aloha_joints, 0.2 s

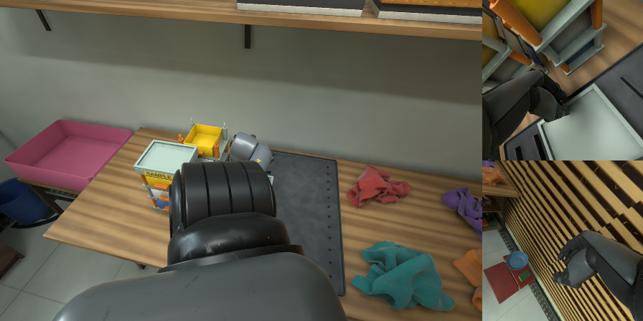R joints -29 54 46 118 76 -79 -9, 380 -563 335, 0 3 -100, 100 6 0, 28, tips 17 24 124, 25 69 125, 6 68 125, -13 41 67. L joints -11 7 56 96 -3 -99 97, 141 629 59, 33 -15 -93, 85 -38 36, 4, tips 16 -36 124, 24 -56 124, 6 -57 125, -13 -40 64. Torso joints 752. Base. Head 80 45. Camera 63 79 749, 12 70 -71, 99 -17 0
[-0.189, 0.127, 0.969, 1.673, -0.050, -1.721, 1.697, 0.04, 0.016, -0.036, 0.124, 0.024, -0.056, 0.124, 0.006, -0.057, 0.125, -0.013, -0.040, 0.064, -0.498, 0.942, 0.810, 2.061, 1.325, -1.380, -0.155, 0.29, 0.017, 0.024, 0.124, 0.025, 0.069, 0.125, 0.006, 0.068, 0.125, -0.013, 0.041, 0.067, 0.752, 0.000, 0.000, 0.000, 1.401, 0.789]

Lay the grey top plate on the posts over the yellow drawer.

[-0.187, 0.126, 0.965, 1.668, -0.054, -1.723, 1.699, 0.00, 0.022, -0.072, 0.106, 0.023, -0.038, 0.117, 0.006, -0.040, 0.116, -0.013, -0.040, 0.061, -0.498, 0.942, 0.810, 2.064, 1.324, -1.381, -0.152, 0.29, 0.017, 0.024, 0.123, 0.025, 0.069, 0.125, 0.006, 0.068, 0.125, -0.013, 0.041, 0.066, 0.752, 0.000, 0.000, 0.000, 1.401, 0.789]
